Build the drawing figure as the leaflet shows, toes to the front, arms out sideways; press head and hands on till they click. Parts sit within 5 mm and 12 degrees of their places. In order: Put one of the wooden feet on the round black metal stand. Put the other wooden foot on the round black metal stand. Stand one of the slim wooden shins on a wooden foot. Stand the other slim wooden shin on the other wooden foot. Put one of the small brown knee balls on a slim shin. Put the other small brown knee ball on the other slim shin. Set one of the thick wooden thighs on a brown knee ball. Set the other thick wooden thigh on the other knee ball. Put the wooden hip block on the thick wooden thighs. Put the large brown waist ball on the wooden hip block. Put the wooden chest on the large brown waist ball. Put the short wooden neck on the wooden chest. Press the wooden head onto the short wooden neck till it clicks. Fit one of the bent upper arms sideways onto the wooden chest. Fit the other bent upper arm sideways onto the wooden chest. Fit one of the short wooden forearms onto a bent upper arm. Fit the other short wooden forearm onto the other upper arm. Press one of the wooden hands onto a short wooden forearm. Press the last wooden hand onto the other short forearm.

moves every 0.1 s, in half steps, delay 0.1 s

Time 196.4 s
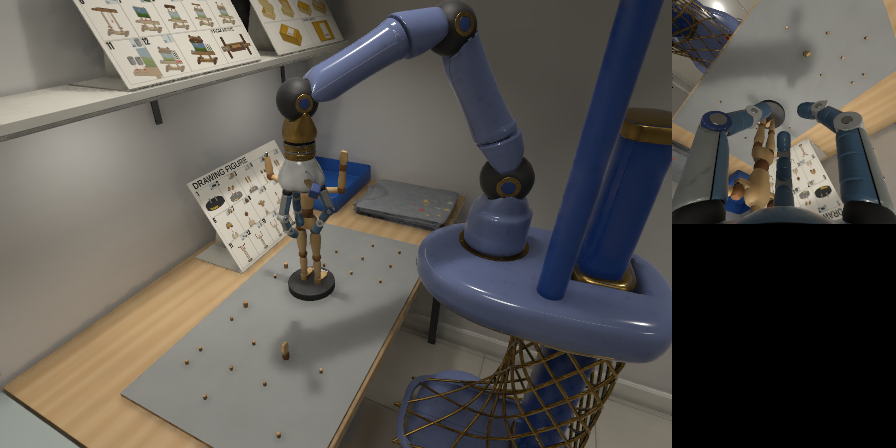C530 R481607424499600497401499516037t500474647i523513647m477513646e552518458

R462606445493480499500
R466608448495480498500
R471612454496482500500
R476616463494484501500
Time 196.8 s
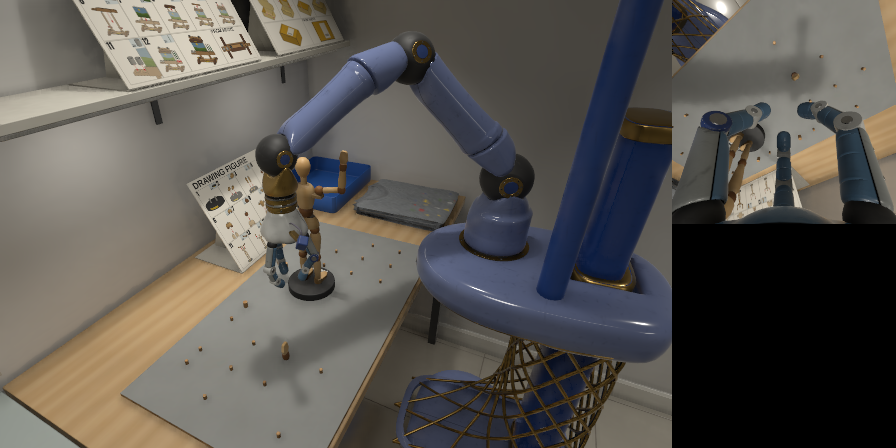C530 R474629413502600493400502501037t500474647i523513647m477513646e534531456

R482616475494486501500
R489612488496488502500
R494586494
R499556498498496501500
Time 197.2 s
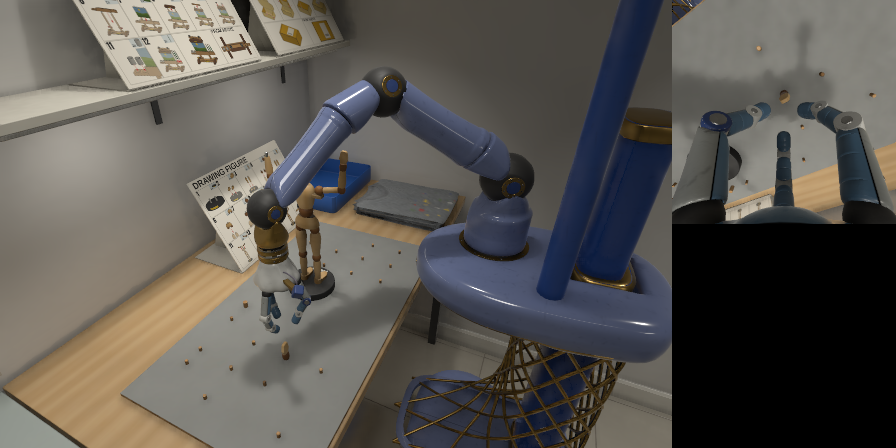C530 R469652407504599490400503491037t500474647i523513647m477513646e522545453

R503528501498498501500
R501514502
hold
hold
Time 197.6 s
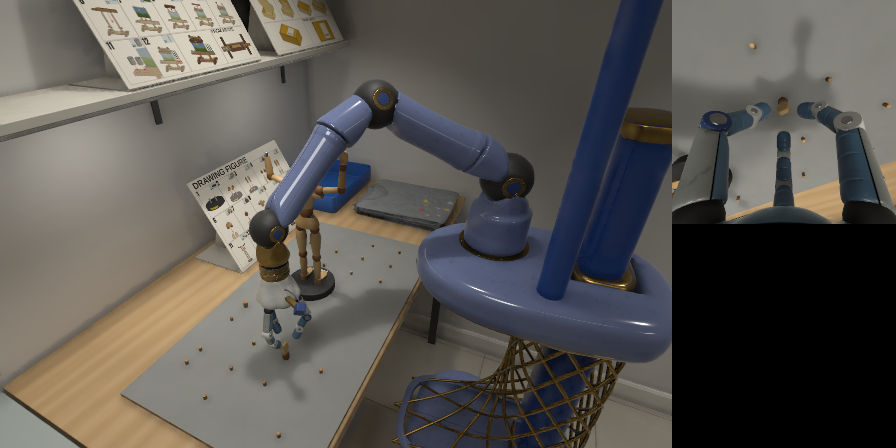C530 R469661406503599490401502489037t500474647i523513647m477513646e520550452

hold
hold
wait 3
R499524498t500506500i495497500m504498500
R499548498t500512500i490494500m509495500
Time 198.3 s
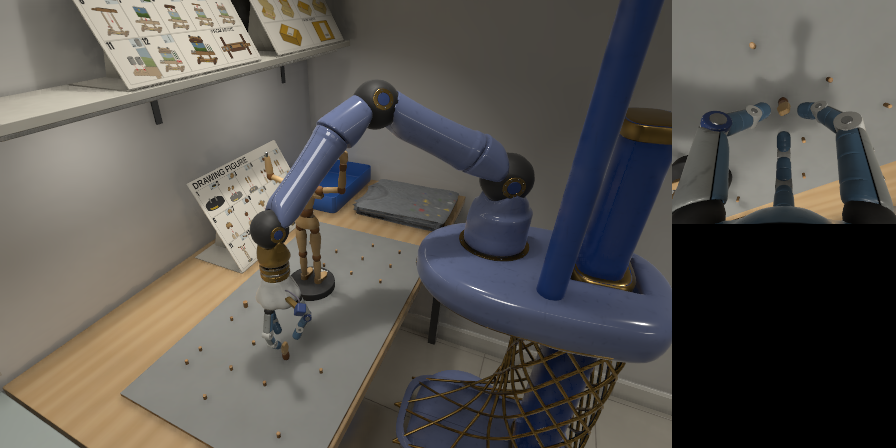C530 R469661406503599490401502489036t500474647i523513647m477513646e520550452

R499558498t500512500i489494500m510495500
R500552500t500506500i491495500m510494500e483534498
R500538500t500505500m504498500e488526499
R500522500m504497500e495514498
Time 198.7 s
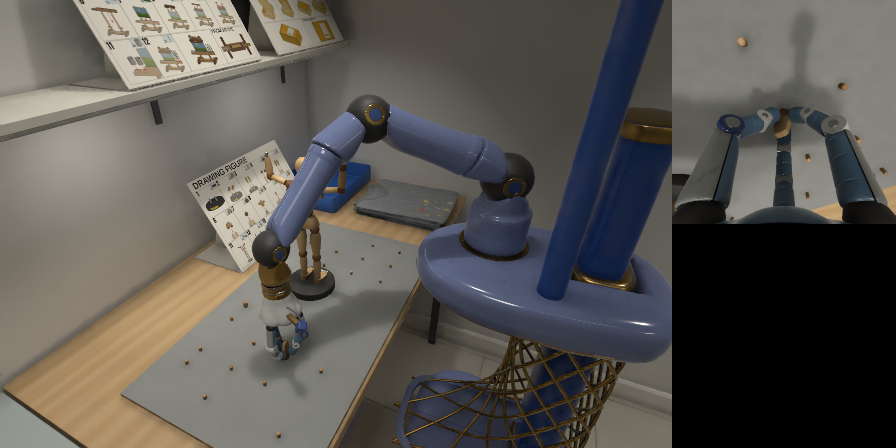C530 R469672406504599490401502489013t500486647i512507647m487507647e516556451

R502510499t500505498i494496497m504498498e497506499
R500504500t500509495i488493492m509495494
Rt500511493i484491490m513493492
Rt500511494
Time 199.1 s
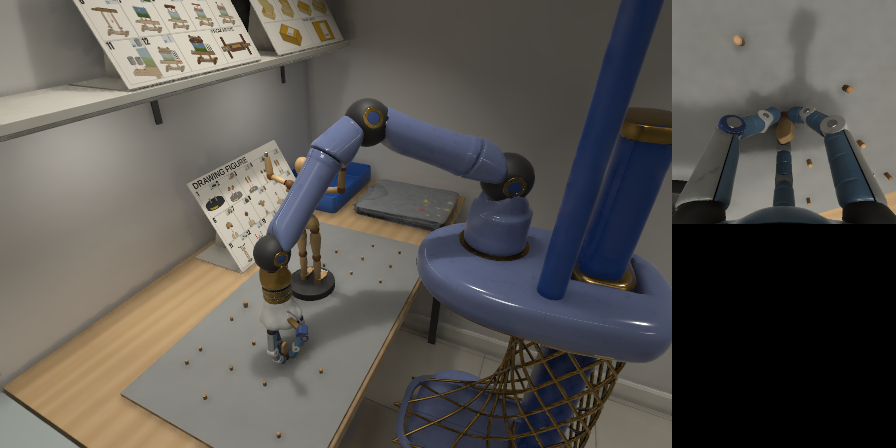C530 R469674406503599490401502489011t500487647i512507647m488507646e516558451

R500502500
hold
hold
hold
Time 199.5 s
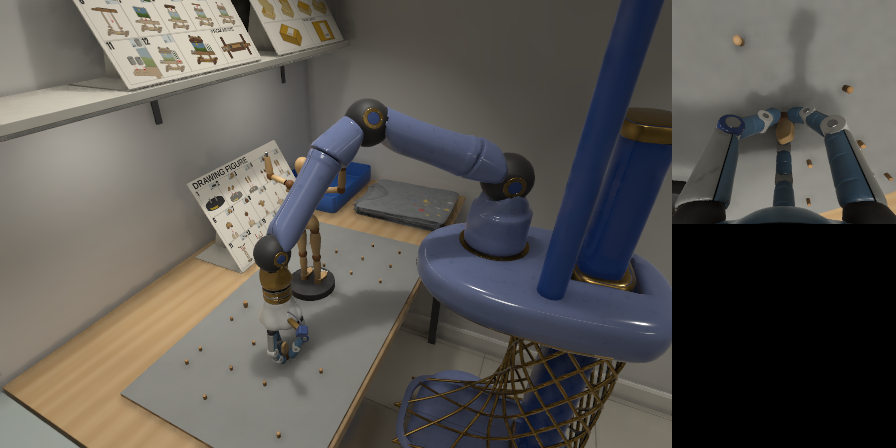C530 R469674406503599490401502489011t500487646i512507647m488507646e516558451

hold
R500488500
R500470500
R500450504
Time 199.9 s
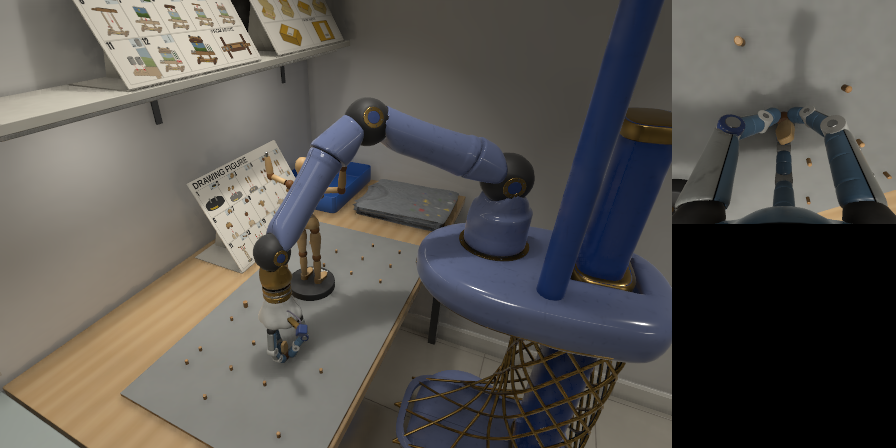C530 R469673406503599490401502489011t500487646i512507647m488507646e516558451

R499434514500502500500
R495412532502512499500
R490396550501524497500
R489390565501534497500
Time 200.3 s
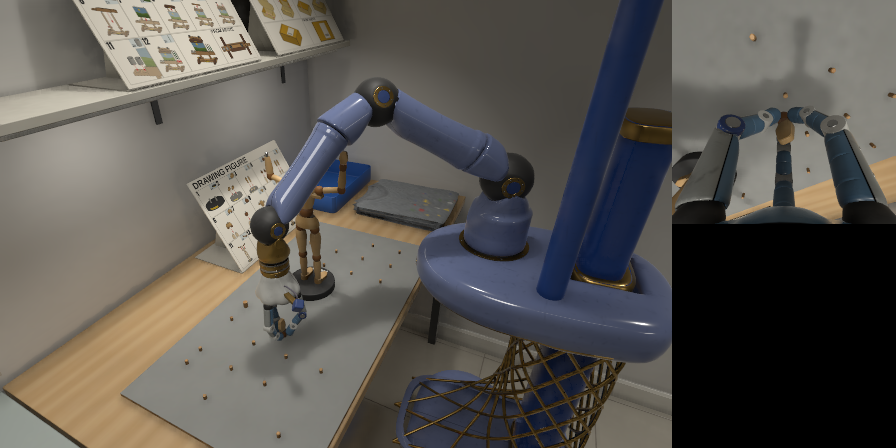C530 R469657411502599490400502495011t500487646i512507647m488507646e520549454

R489390569501540497500
R490390571502546495500
R488390572502550495500
R488392572502554495500e543460520
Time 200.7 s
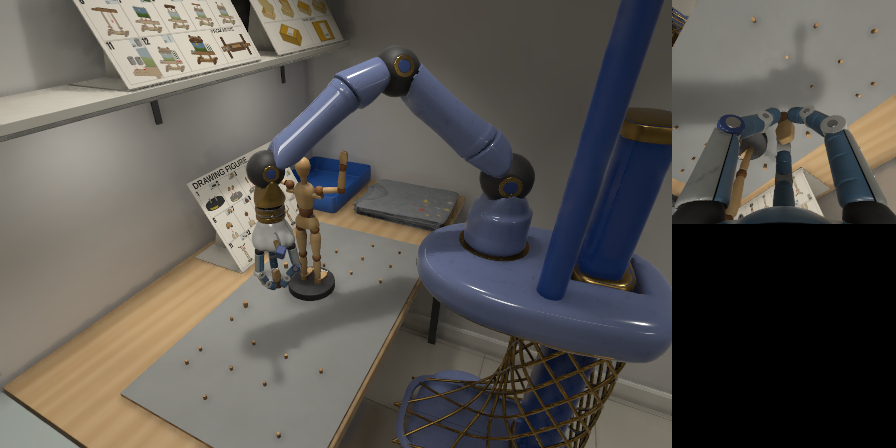C530 R466631427501599490405504530011t500487646i512507647m488507646e533533461

R488392572502556495500
R488390572502558495500
R487390570503560496500
R488392572501560497500
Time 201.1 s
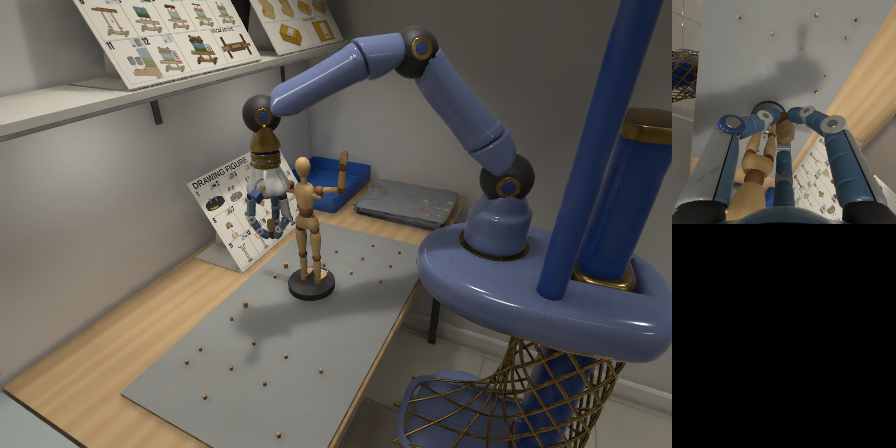C530 R463608442499600491425505566011t500487646i512507647m488507646e541526464

R488392572500558496500
R487392573500556496500
R487394573500554496500
R488398579501550497500
